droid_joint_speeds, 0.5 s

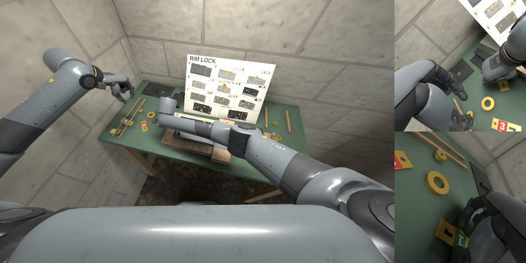R joints 57 -1 -71 52 18 -50 42, 638 169 851, 18 -15 -97, 81 59 6, 15, tips 17 23 107, 26 65 109, 6 44 75, -13 40 67. L joints 18 70 -12 119 68 -69 13, 562 300 1053, -1 1 -100, -91 42 1, 11, tips 17 -27 124, 25 -65 125, 6 -44 75, -13 -40 67. Torso joints 711. Base. Camera 120 -1 1453, 55 -1 -84, -1 -100 0

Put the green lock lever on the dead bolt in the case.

[0.00, -0.01, 0.00, -0.02, 0.00, 0.01, 0.00, 1.00, 0.002, 0.006, -0.003, 0.001, -0.004, -0.003, 0.000, 0.000, -0.010, 0.000, 0.000, -0.011, 0.00, 0.00, 0.00, 0.00, 0.00, 0.00, 0.00, 0.89, 0.000, 0.000, 0.000, 0.000, 0.000, 0.000, 0.000, 0.000, 0.000, 0.000, 0.000, 0.000, 0.000, 0.000, 0.000, 0.000]
